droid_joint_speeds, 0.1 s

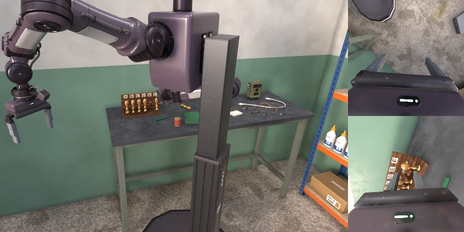R joints -37 9 -2 114 37 -23 -98, 391 -390 126, 70 -53 -49, -59 -4 -81, 39. L joints -15 113 -3 111 -64 14 117, 382 448 282, 0 0 -100, 0 100 0, 110. Torso joints 870. Base. Camera -372 871 684, 42 -81 -42, -88 -47 2

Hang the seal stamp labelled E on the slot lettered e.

[-0.43, 0.03, 0.76, 0.25, -1.06, -0.33, 1.72, 0.63, -0.01, 0.00, 0.01, -0.01, 0.00, 0.00, 0.00, 0.00, 0.000, 0.000, 0.000, 0.00]
